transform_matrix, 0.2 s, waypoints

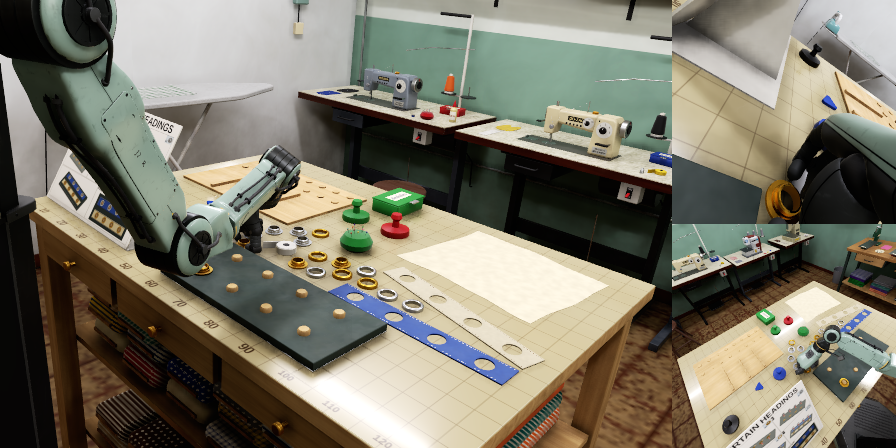R 91 607 -2, 0 0 -100, -71 71 0, 27, tips 22 24 129, 22 88 130, 8 52 89, -13 48 80. Base. Camera 540 -622 595, -18 91 -37, 97 22 7
matrix: -0.709 -0.705 -0.002 0.091 -0.705 0.709 0.004 0.607 -0.001 0.004 -1.000 -0.002; gripper: 0.027; thumb: 0.022 0.024 0.129; index: 0.022 0.088 0.130; middle: 0.008 0.052 0.089; ring: -0.013 0.048 0.080
base: 0.000 0.000 0.000

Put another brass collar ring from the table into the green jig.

matrix: -0.709 -0.706 0.000 0.091 -0.706 0.709 0.001 0.607 -0.001 0.001 -1.000 -0.003; gripper: 0.021; thumb: 0.022 0.029 0.129; index: 0.022 0.084 0.131; ring: -0.013 0.048 0.079
